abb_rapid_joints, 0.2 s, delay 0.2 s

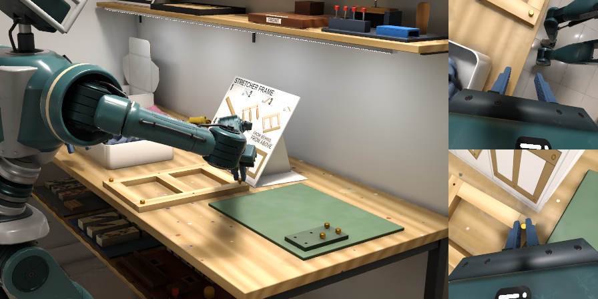R joints 66 38 -78 87 -119 55 20, 598 -142 844, 46 28 -84, 51 -86 0, 12. L joints 11 88 -24 125 -77 67 -60, 322 293 889, 0 -42 -91, -100 -1 0, 50. Torso joints 370. Base. Camera -669 -1429 1445, 66 70 -28, 73 -68 1
T_ROB_R: MoveAbsJ [66.3,38.5,-78.2,87.0,-119.0,54.6,20.1], vmax, fine, tool0;
T_ROB_R: g_MoveTo 11.8;
T_ROB_L: MoveAbsJ [11.0,88.3,-23.9,124.9,-77.4,66.5,-59.7], vmax, fine, tool0;
T_ROB_L: g_MoveTo 49.8;
Set_torso [370.1];
Set_base [0.0,0.0,0.0];

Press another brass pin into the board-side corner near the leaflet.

T_ROB_R: MoveAbsJ [66.0,38.4,-78.3,86.8,-119.2,54.1,20.1], vmax, fine, tool0;
T_ROB_R: g_MoveTo 25.8;
Set_base [0.1,0.0,0.0];
